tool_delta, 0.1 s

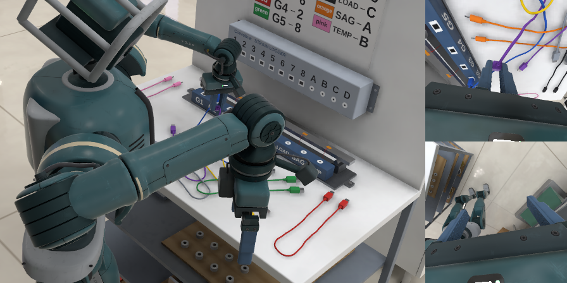R 104 679 749, 0 100 0, 5 0 -100, 110. L 95 963 1597, -6 97 23, -95 2 -32, 15. Base. Camera 1090, 5 56 82, 100 -8 0

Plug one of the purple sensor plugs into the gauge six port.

R500500500 L523471485499526489485 B500500500
